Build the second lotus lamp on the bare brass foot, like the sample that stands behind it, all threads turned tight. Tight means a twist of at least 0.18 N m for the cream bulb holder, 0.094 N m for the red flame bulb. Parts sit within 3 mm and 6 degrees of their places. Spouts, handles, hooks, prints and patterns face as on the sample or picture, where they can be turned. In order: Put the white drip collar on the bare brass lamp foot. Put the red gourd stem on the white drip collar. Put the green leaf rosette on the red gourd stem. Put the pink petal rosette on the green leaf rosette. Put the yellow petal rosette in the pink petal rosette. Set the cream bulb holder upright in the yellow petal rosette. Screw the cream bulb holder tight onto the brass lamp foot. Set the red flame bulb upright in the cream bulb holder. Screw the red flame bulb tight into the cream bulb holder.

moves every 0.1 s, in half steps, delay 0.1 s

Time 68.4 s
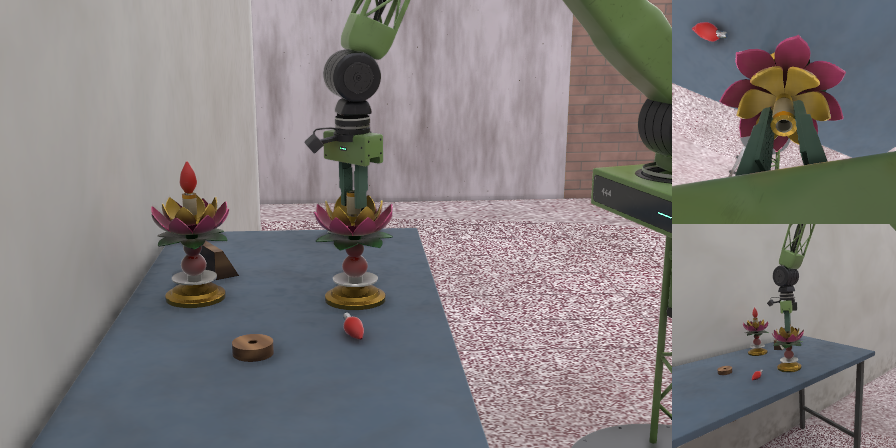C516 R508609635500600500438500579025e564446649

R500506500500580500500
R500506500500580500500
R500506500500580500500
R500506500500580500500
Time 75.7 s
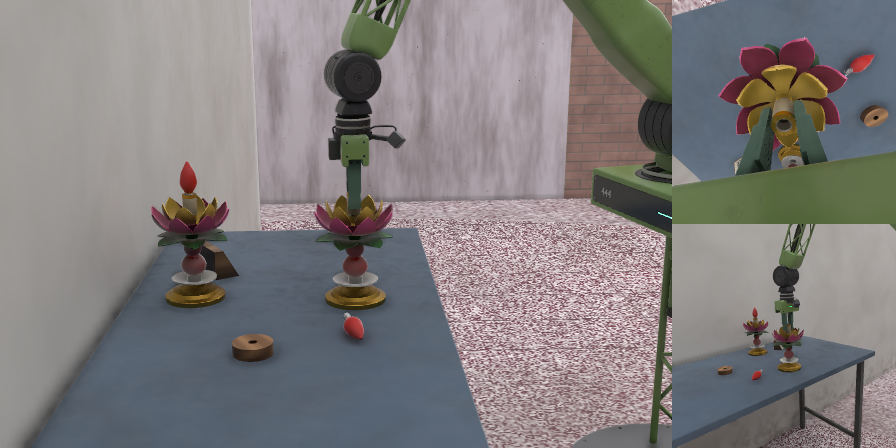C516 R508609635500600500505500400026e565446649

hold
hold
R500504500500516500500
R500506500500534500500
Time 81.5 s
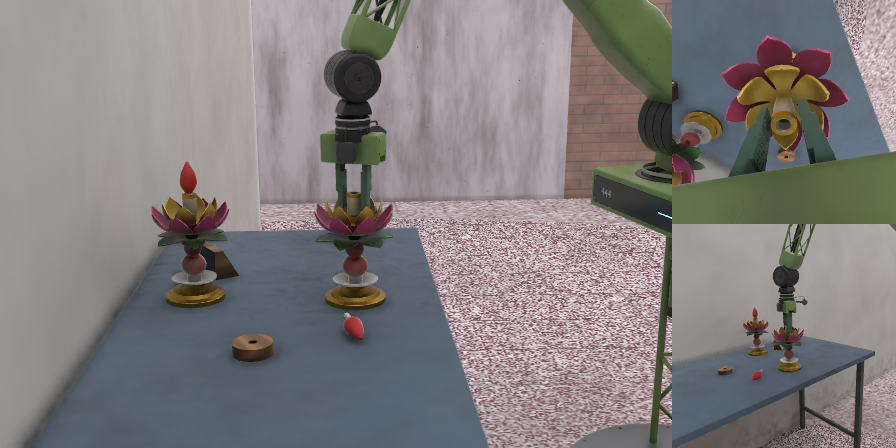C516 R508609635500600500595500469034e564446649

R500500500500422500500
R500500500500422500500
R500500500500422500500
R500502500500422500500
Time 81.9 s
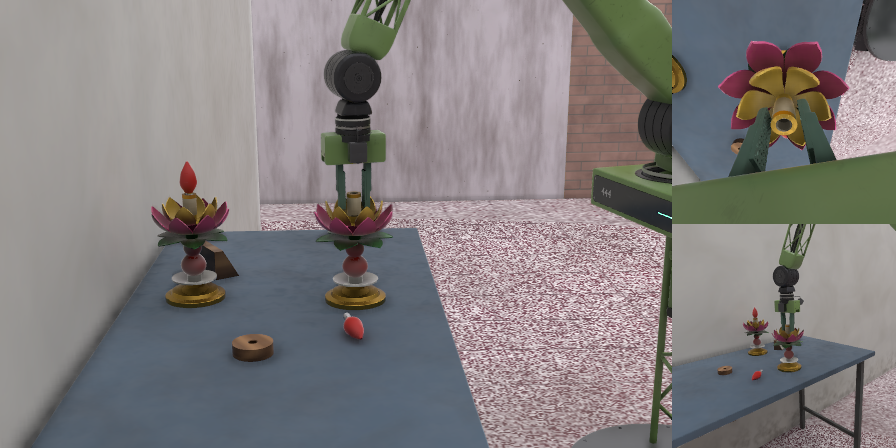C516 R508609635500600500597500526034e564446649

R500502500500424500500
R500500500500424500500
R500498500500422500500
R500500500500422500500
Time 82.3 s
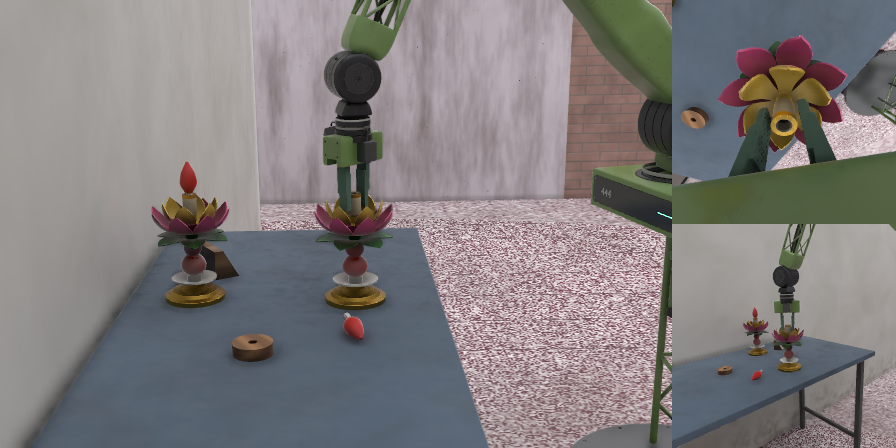C516 R508610635500600500566500575034e564446648

R500502500500422500500
R500500500500424500500
R500500500500424500500
R500500500500422500500
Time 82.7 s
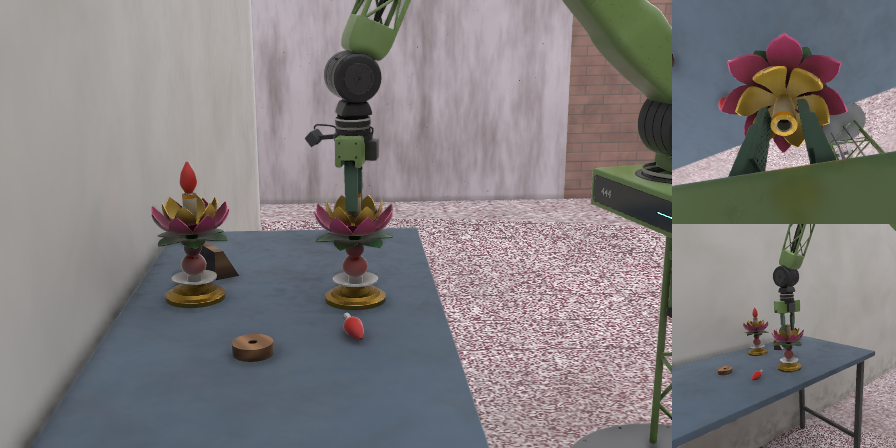C516 R508610635500600500514500599034e564446649

R500500500502422499500
R500500500502422499500
R500500500500422500500
R499500503500424500500
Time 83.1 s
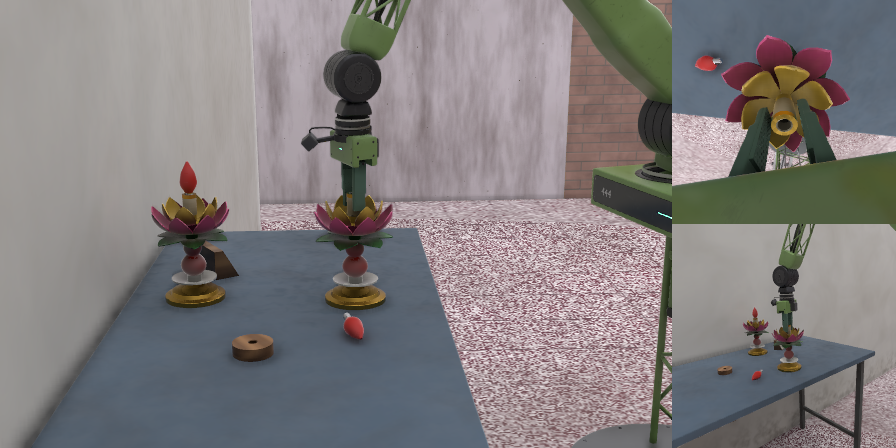C516 R508609635500600501456500590034e564446648

R500500500500424500500
R500500500500422500500
R500500500500422500500
R500500500500422500500
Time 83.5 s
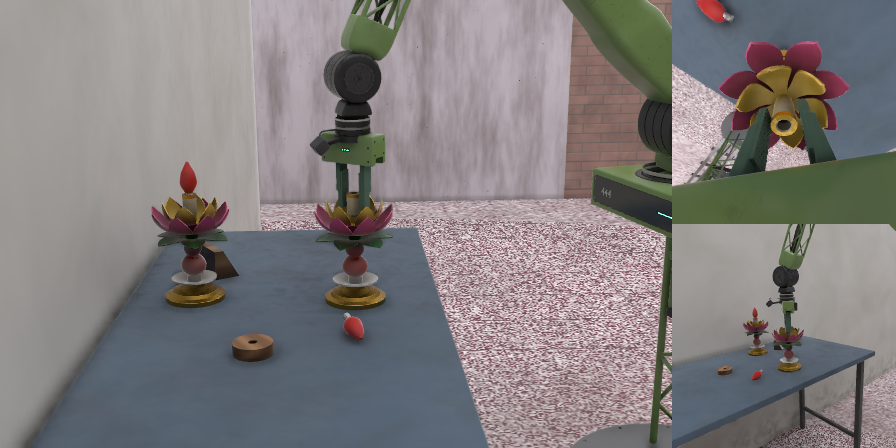C516 R508610635500600500414500551034e564446648

R500500500500422500500
R500500500500424500500
R500500500500424500500
R500500500500422500500
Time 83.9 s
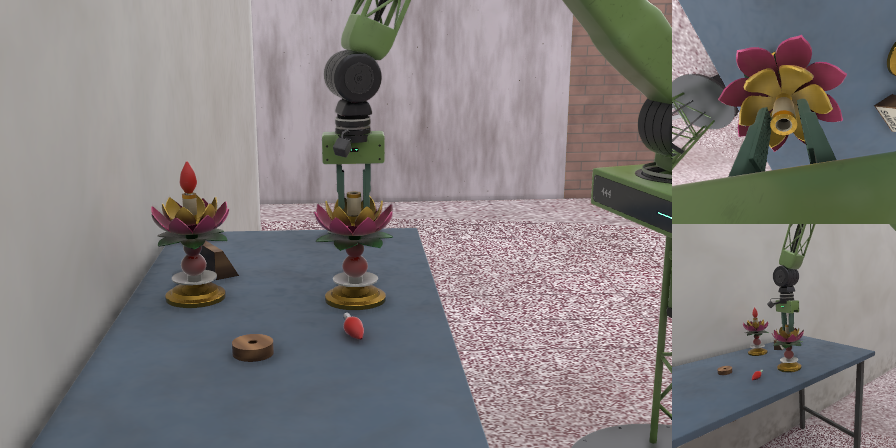C516 R508609635500600500400500495034e564446648

R500500500500422500500
R500500500500424500500
R500500500500424500500
R500500500500422500500
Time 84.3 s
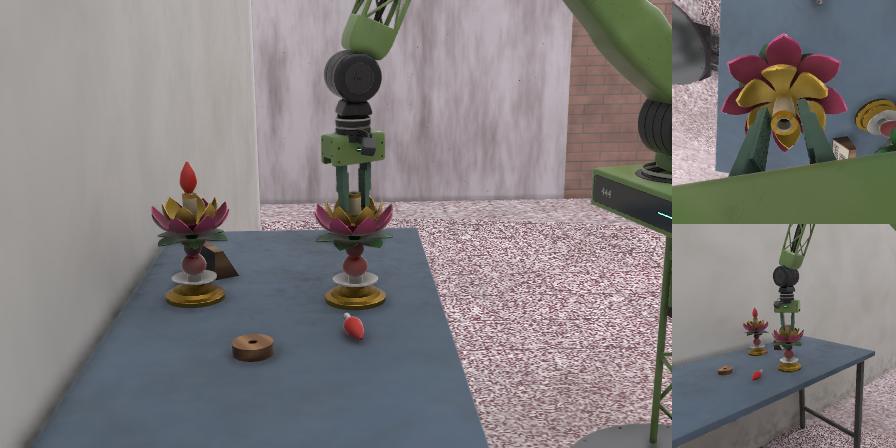C516 R508609635500600500420500440034e564446648

R500500500500422500500
R500502500500422500500
R500500500500422500500
R500500500500428500488
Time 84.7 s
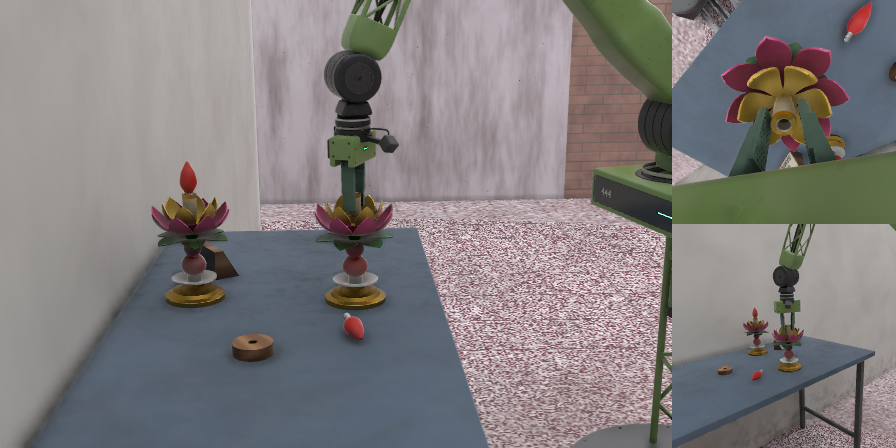C516 R508610635500600500467500406034e564446649

R500500500500452500500
R500500500500478500500
hold
hold
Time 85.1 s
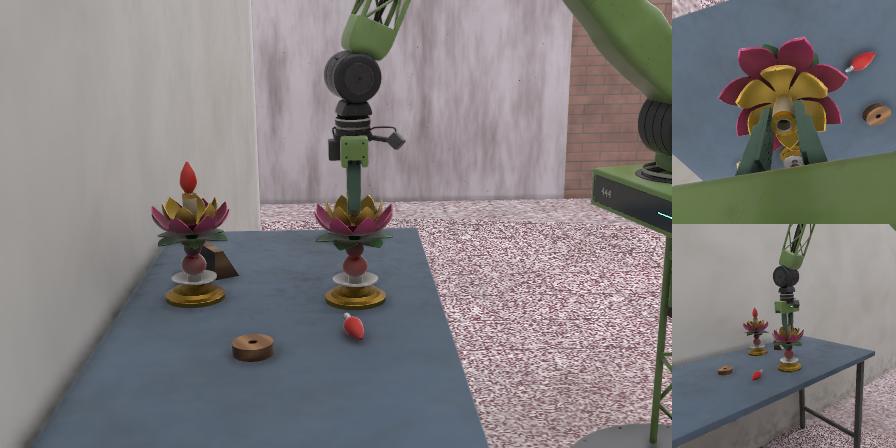C516 R508610635500600500503500400025e564446649

R500500500500500500496
hold
hold
R500502500500516500500
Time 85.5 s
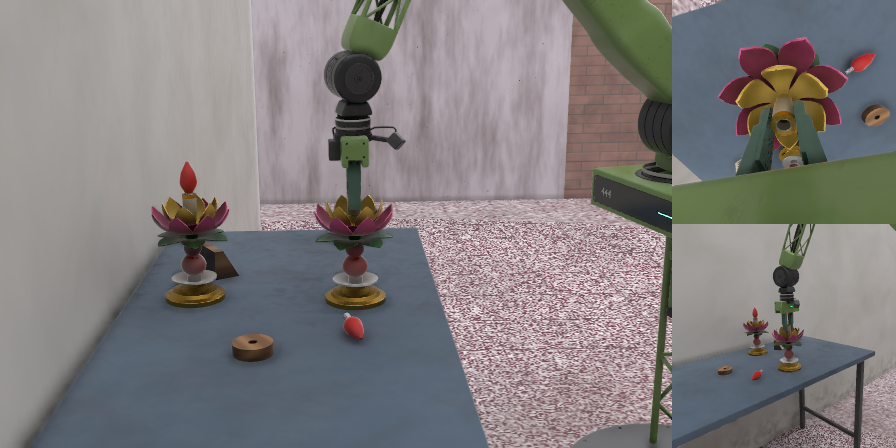C516 R508610635500600500504500400025e564446648

R500506500500534500500
R500506500500554500500
R500506500500570500500
R500506500500578500500
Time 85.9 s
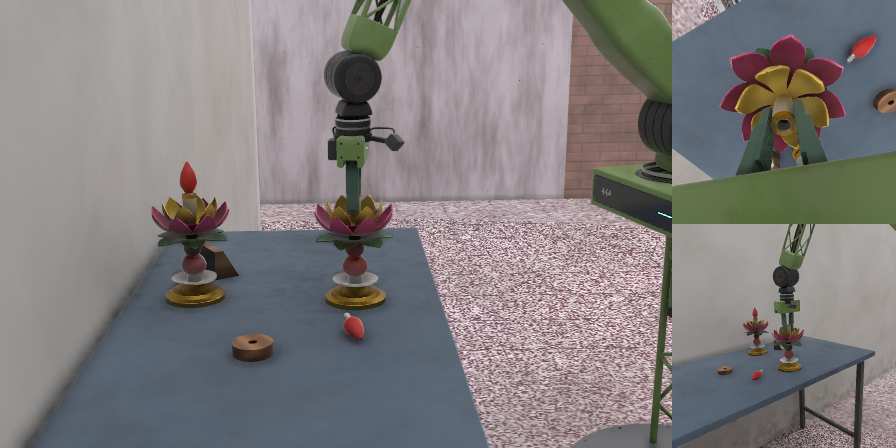C516 R508610635500600500480500402025e564446648

R500506500500580500500
R500506500500580500500
R500506500500580500500
R500506500500578500500
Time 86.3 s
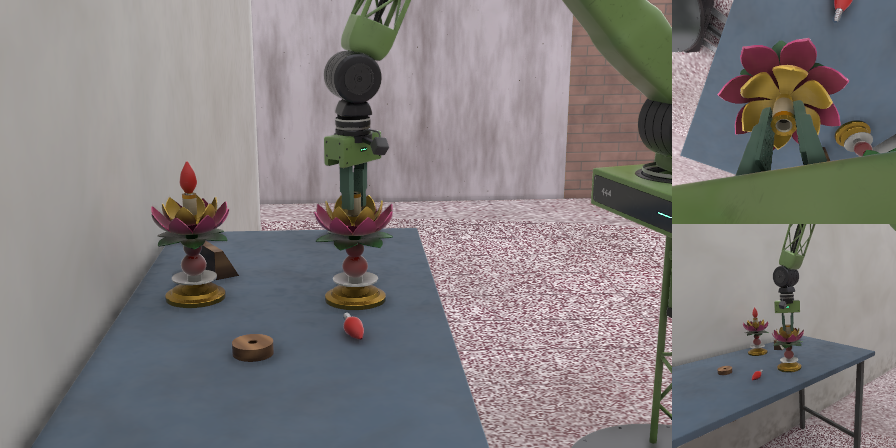C516 R508610635500600500429500429025e564446648

R500506500500578500500
R500506500500580500500
R500506500500580500500
R500506500500580500500
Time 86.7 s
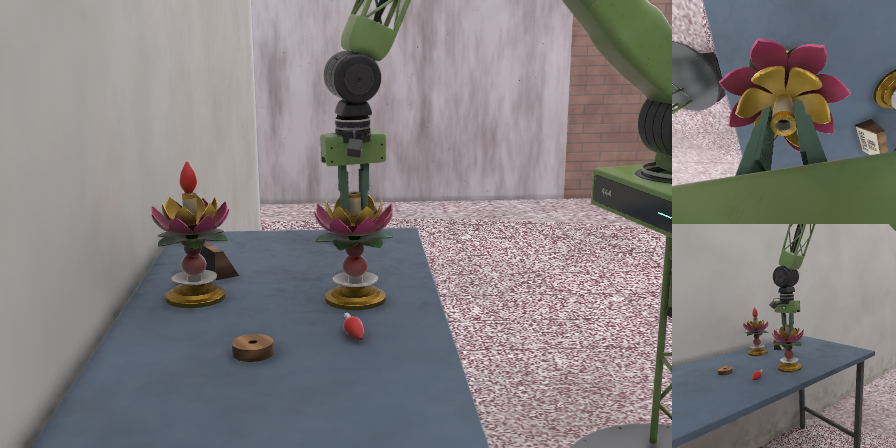C516 R508610635500600500402500481025e564446648

R500506500500580500500
R500506500500578500500
R500506500500578500500
R500506500500580500500
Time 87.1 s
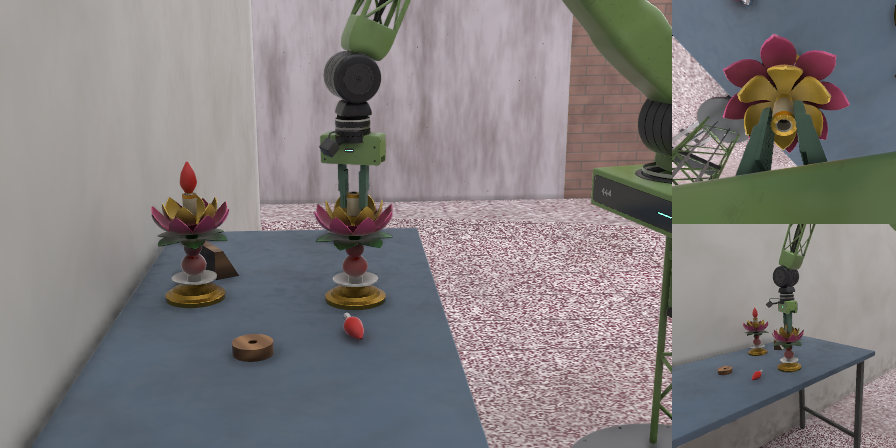C516 R508610635500600500408500538025e564446648

R500506500500580500500
R500506500500580500500
R500506500500580500500
R500506500500578500500
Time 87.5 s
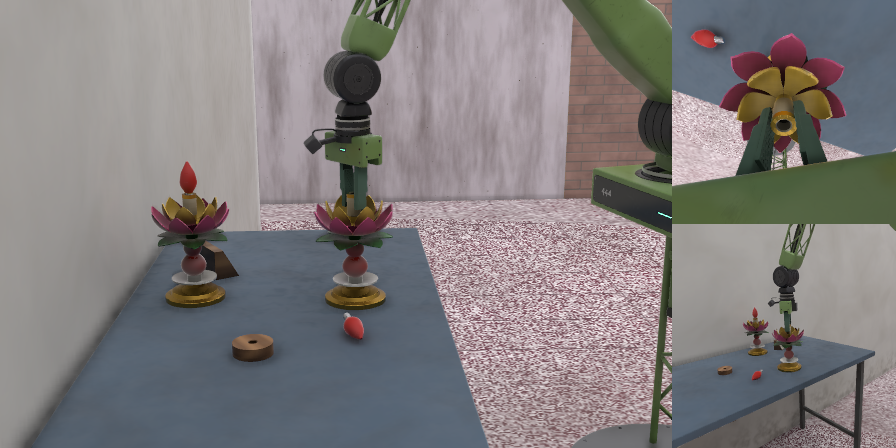C516 R508610635500600500445500583025e564446649

R500506500500578500500
R500506500500580500500
R500506500500580500500
R500506500500580500500
